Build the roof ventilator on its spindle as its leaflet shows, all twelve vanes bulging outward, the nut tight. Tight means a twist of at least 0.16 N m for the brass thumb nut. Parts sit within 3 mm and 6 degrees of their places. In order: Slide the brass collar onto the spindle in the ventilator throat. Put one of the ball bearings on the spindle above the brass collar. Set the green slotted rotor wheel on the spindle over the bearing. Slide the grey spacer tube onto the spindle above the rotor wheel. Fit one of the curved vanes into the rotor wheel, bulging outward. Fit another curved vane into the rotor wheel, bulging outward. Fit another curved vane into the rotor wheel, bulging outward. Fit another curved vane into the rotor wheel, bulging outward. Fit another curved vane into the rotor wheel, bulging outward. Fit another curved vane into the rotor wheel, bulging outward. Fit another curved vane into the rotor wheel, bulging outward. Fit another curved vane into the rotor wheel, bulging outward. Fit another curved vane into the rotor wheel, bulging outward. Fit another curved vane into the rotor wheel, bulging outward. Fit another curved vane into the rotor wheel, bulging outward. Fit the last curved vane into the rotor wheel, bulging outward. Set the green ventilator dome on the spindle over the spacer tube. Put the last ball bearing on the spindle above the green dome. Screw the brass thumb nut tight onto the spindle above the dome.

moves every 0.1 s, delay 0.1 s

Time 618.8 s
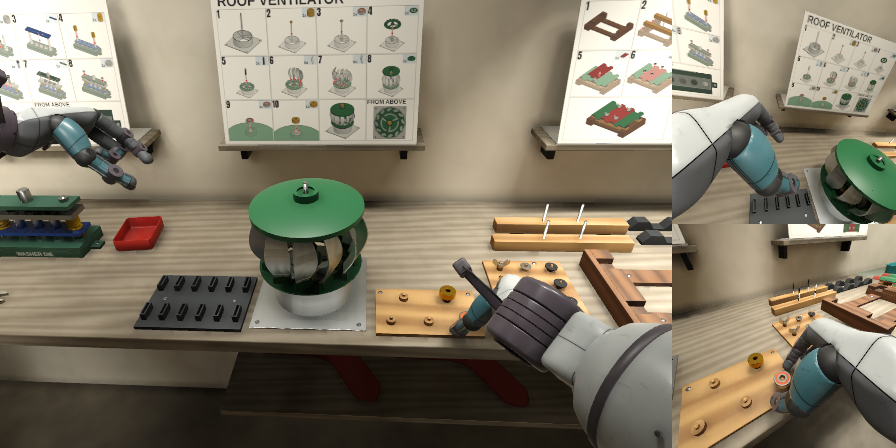C533 R554639384465585540575500566026t521526653i522590655m509554592e597575239 L416576415571570503503501400040t521483654i521401655m509446593e277568336

Rt500504500i501495500
Rt500503500i501495500
Rt500503500
Rt500503500i500496500
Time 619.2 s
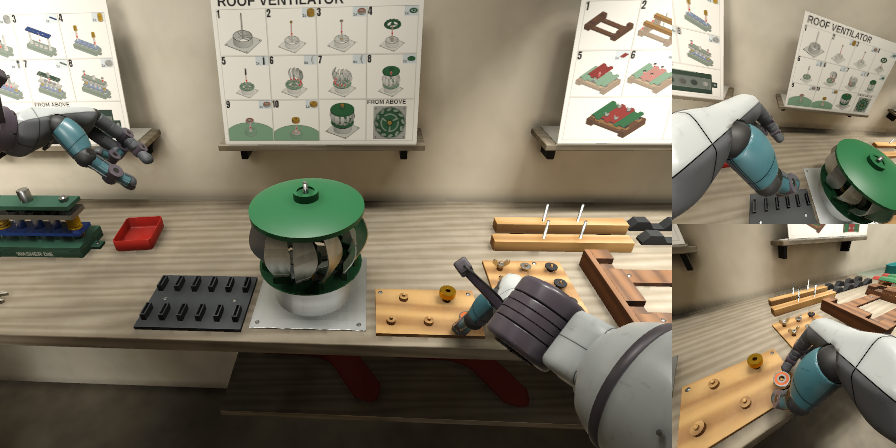C533 R555639384465585540575500566019t521530653i523584655m509554592e597575239 L416576415571570503503501400040t521483654i521401655m509446593e277568336

Rt500504500i500496500
Rt500504500i500496500
Rt500499500i500499500
R500499500t500503499i501496499
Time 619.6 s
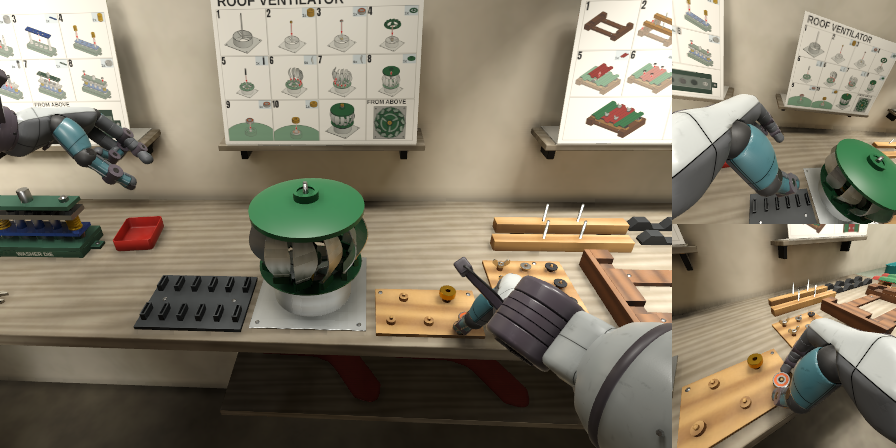C533 R555638384465585540575500566014t522533653i523580655m509554592e597575239 L416576415571570503503501400040t521483654i521401655m509446593e277568336

R500497500t500508498i501491498m500500496
R500494500t501512498i502489497
R500491500t501511498m500500496
R499483500t502512498i502489497m500500496
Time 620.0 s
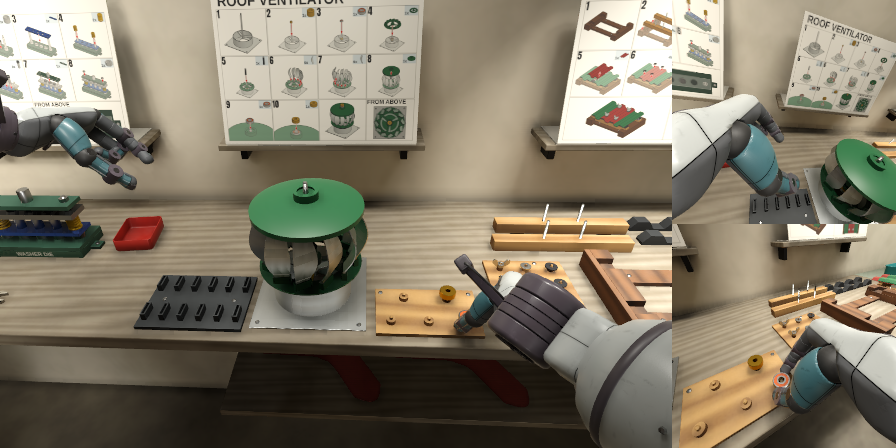C533 R555637384465585540575500566012t521534653i524579655m509554589e597574238 L416576415571570503503501400040t521483654i521401655m509446593e277568336

R498473501m500500496
R496460502m500500496
R493451503m500500496e500481503
R490446503e499478506
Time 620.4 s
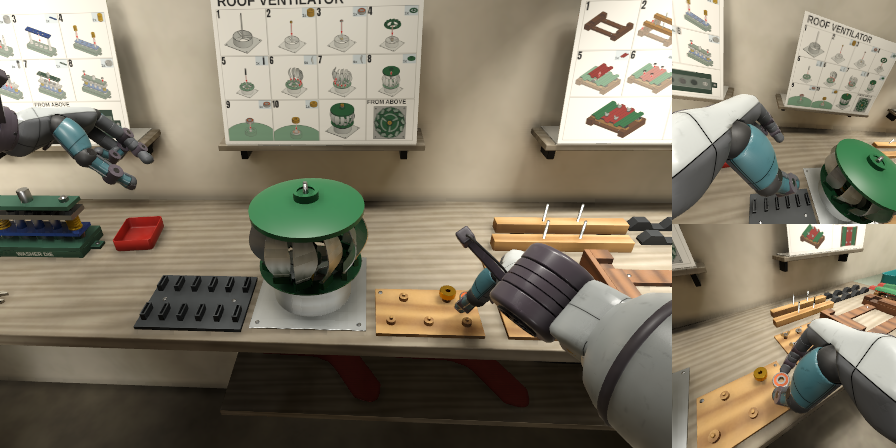C533 R554624385465585540575500566012t521534653i524579655m509554584e597571238 L416576415571570503503501400040t521483654i521401655m509446593e277568336

R489445503m500500496
R489445504
R488447505
R482449508m500501498e496478517
